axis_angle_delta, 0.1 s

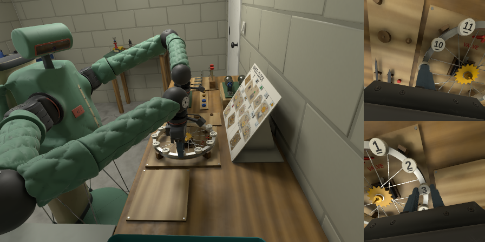R 669 -275 59, 1 0 -100, 1 -100 0, 29. L 664 -23 66, 1 0 -100, 2 -100 0, 0. Base. Camera 779 -947 559, -13 87 -48, 99 10 -8

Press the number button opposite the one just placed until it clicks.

right position: -0.1 -0.1 -1.0; rotation: -0.23 0.97 0.00 0.4; gripper: 0.0
left position: -0.2 0.1 -1.1; rotation: 0.53 0.85 -0.08 0.4
base: 0.0 0.0 0.0
